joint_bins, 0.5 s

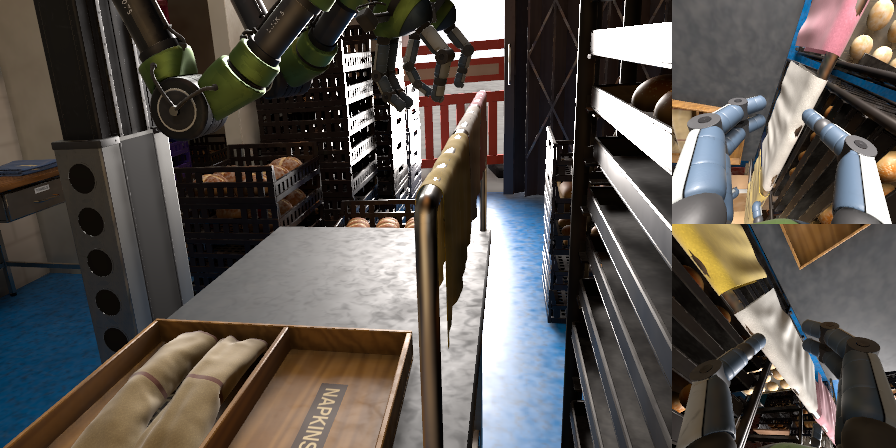R joints -2 14 119 -17 -85 -159, 594 -235 403, 19 -1 -98, -90 39 -18, 40, tips 0 -29 145, 12 27 146, -12 28 146. L joints -33 26 101 -33 -88 -144, 605 -29 406, 17 1 -99, 96 23 17, 40, tips 0 29 146, 12 -27 146, -12 -28 147. Torso joints 836. Base. Camera 717 -1063 470, -29 91 -29, 96 28 -8

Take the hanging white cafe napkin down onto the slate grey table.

128 158 82 143 122 109 81 128 128 128 128 128 128 128 128 128 140 152 87 159 134 107 81 128 128 128 128 128 128 128 128 128 128 128 128 128
